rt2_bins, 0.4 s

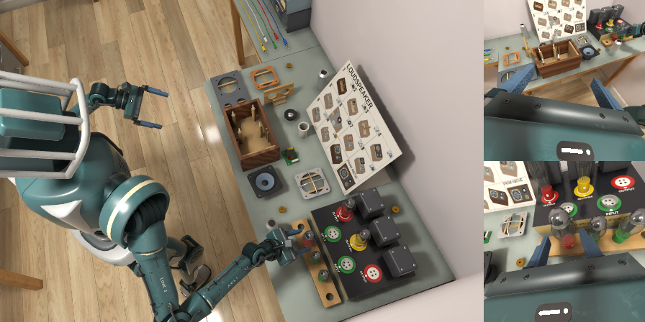R 317 -561 106, 71 -43 -56, -52 -86 0, 56. L 385 71 304, 48 -74 -48, -88 -43 -21, 110. Base. Camera 8 -662 1351, 32 32 -89, 58 -81 -9

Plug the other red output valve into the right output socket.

0 144 118 121 128 128 128 125 128 128 128 128 128 128 0 128 128 128
